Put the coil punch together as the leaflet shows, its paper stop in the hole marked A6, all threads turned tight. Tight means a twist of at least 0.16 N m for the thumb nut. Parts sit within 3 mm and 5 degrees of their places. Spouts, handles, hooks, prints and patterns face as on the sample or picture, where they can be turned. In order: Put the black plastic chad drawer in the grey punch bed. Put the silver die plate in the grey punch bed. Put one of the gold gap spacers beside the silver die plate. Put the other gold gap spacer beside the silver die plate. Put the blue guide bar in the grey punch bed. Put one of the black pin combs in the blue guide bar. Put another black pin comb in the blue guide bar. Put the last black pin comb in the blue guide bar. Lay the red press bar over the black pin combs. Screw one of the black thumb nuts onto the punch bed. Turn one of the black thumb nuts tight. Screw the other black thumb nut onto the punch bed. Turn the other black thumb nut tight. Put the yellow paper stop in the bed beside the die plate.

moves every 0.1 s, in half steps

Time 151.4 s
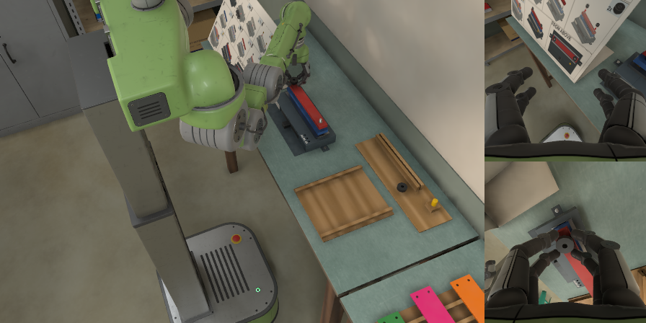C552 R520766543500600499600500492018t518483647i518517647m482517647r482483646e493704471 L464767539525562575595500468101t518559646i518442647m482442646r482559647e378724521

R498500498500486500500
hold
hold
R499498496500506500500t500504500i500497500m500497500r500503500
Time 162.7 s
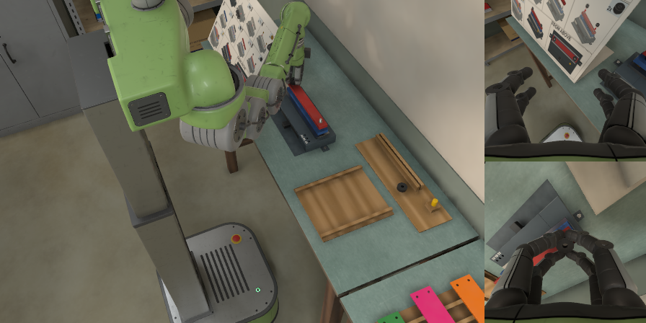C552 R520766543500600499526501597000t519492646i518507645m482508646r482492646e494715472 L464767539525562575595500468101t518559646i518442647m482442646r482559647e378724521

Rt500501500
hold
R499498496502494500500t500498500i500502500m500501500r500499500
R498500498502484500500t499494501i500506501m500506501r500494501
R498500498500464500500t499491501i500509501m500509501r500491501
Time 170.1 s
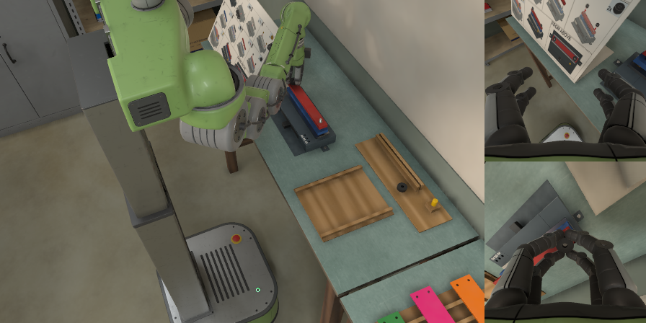C552 R520766543500600500525500597000t519491646i518507646m482508646r482491646e494715472 L464767539525562575595500468101t518559646i518442647m482442646r482559647e378724521

R498498498500484500500t500489500i500512501m500511501r500489501
R499498496500464498500t500485500i500516500m500515500r500485500
R499498496500442498500t500487500i500513500m500514500r500487500
R499498496500416500500t500493500
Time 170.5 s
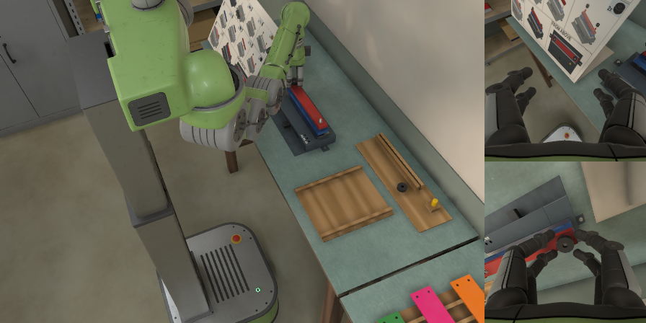C552 R520766543500600500494500600030t519476646i518522646m482523646r482477646e493715471 L464767539525562575595500468101t518559646i518442647m482442646r482559647e378724521

R498498498500398500500t500498500m500504500
R500498498500390500500m500501500r500499500
R498500498500386500500
R499498496500386500500
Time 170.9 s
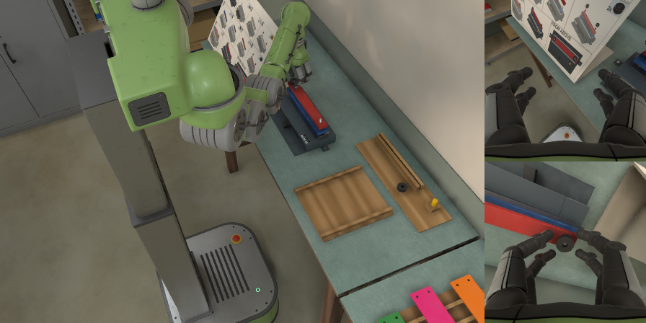C552 R520767543500600500424500566033t519475647i518524647m482525646r482475647e494714471 L464767539525562575595500468101t518559646i518442647m482442646r482559647e378724521

R499498496500386500500
R498498498500386500500
R498500498500386500500
R498498498500386500500
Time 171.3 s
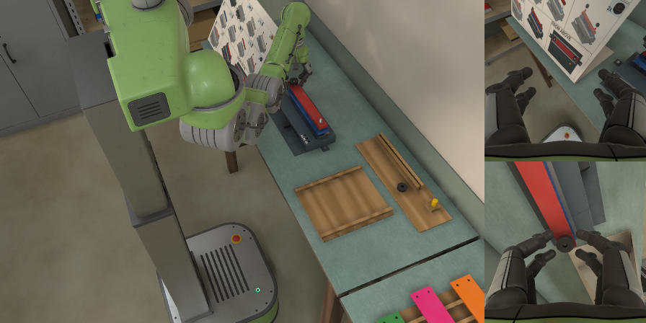C552 R520767543500600500400500490033t519475647i518524647m482525646r482475647e493713471 L464767539525562575595500468101t518559646i518442647m482442646r482559647e378724521

R500498498500386500500
R498498498500386500500
R498498498500386500500
R499498496500386500500
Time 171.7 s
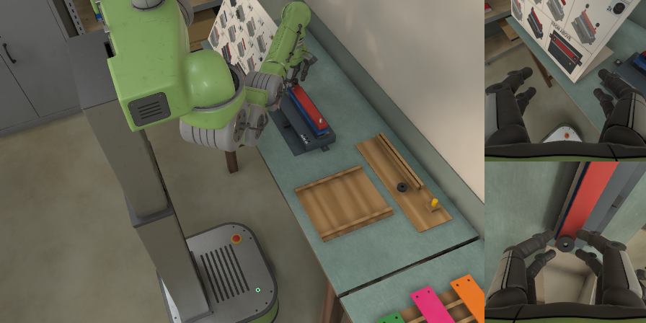C552 R520766543500600500431500427033t519475647i518524647m482525646r482475647e494711471 L464767539525562575595500468101t518559646i518442647m482442646r482559647e378724521

R499498496500386500500
R498498498502386500500
R498498498502386500500
R499498496500386500500
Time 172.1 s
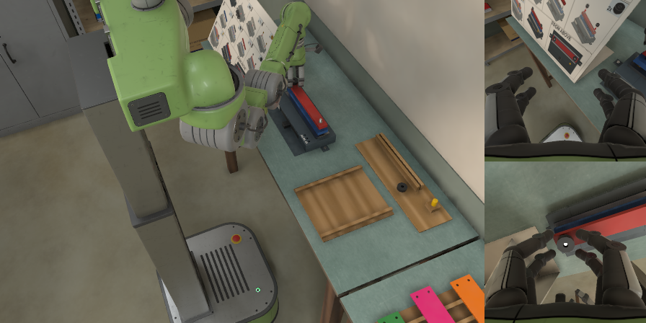C552 R520766543500600500516500401033t519475647i518524647m482525646r482475647e494709471 L464767539525562575595500468101t518559646i518442647m482442646r482559647e378724521

R501498496500386500500
R498498498500386500500
R498498498502386500500
R498498498502386500500
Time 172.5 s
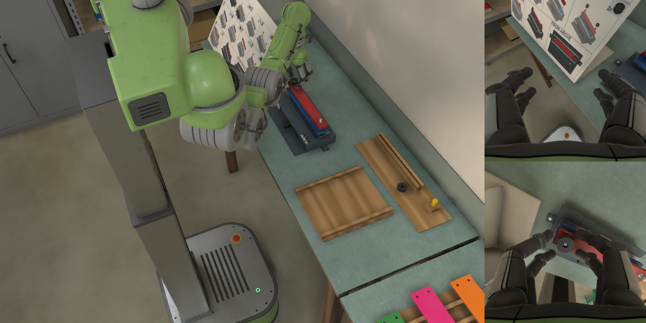C552 R520766543499600500583500444033t519475647i518524647m482525646r482475647e493707471 L464767539525562575595500468101t518559646i518442647m482442646r482559647e378724521

R498498498500390500500
R498498498500408498500
R499498496500432500500
R501500486500462500500
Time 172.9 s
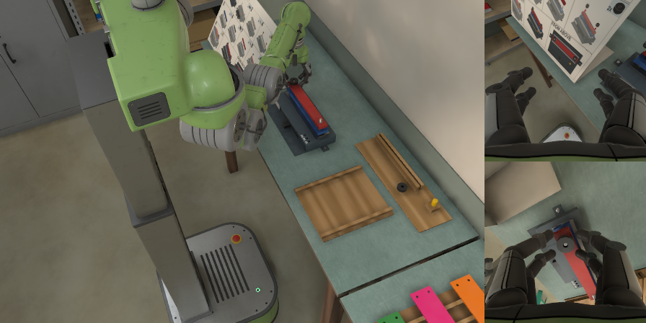C552 R520766543500600499600500501033t519475647i518524647m482525646r482475647e493704471 L464767539525562575595500468101t518559646i518442647m482442646r482559647e378724521

R500500478
R498502475
R500500478
R501498486
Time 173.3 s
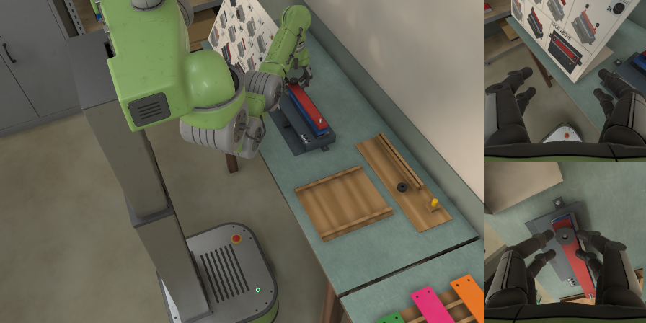C552 R520767539500600500600500503033t519475647i518524647m482525646r482475647e493707467 L464767539525562575595500468101t518559646i518442647m482442646r482559647e378724521

hold
hold
hold
hold
Rt500503500i500497500m500497500r500503500
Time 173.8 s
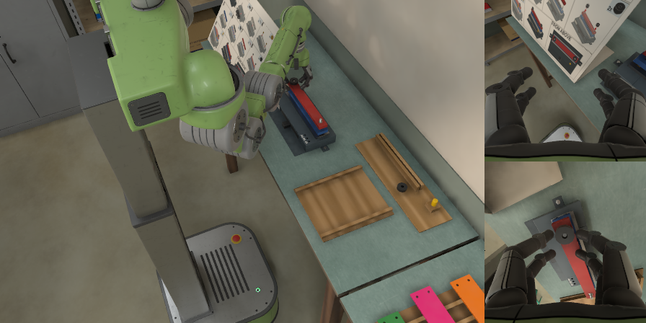C552 R520767539500600500600500503033t519475647i518524647m482525646r482475647e493707467 L464767539525562575595500468101t518559646i518442647m482442646r482559647e378724521

Rt500508500i500492500m500492500r500508500
Rt500502499i500496499m500497499r500504499
Rt500510497i500484495m500485495r500516495
Rt500520492i500472487m500473488r500527488
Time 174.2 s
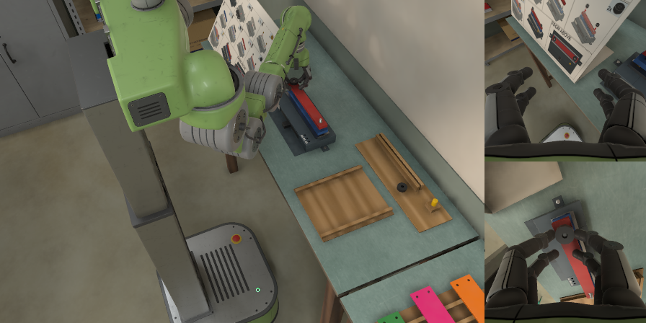C552 R520767539500600500600500503025t519479646i518520646m482518645r482483645e493707467 L464767539525562575595500468101t518559646i518442647m482442646r482559647e378724521

Rt500526488i500464481m500467482r500533482
Ri500465481m500477487r500522487
Rt500527487i500463480m500478488r500522488
R498498498500506500500r500521488
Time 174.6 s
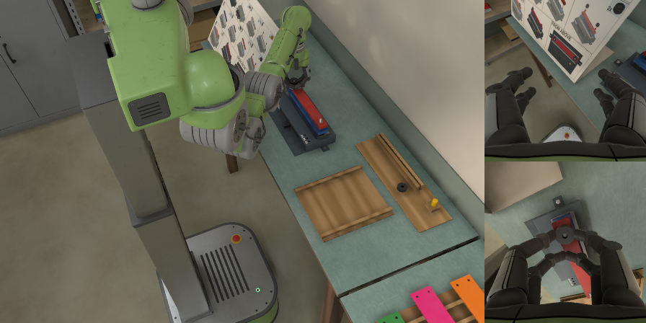C552 R520767539500600499600500502021t519481646i518518646m482505641r482495641e493707467 L464767539525562575595500468101t518559646i518442647m482442646r482559647e378724521

R496498497500518500500
R494498497502530500500
R492498499502536500500
R492498499500540500500
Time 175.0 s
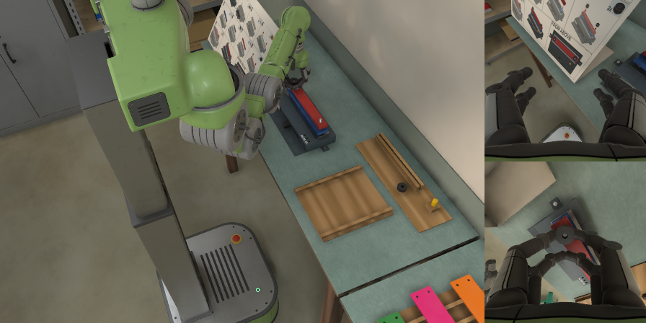C552 R519767539500600500598500481021t519482646i518519646m482505641r482495641e492708466 L464767539525562575595500468101t518559646i518442647m482442646r482559647e378724521

R492498499500540500500
R492498501500540500500
R494498501500540500500
R494496501500540500500
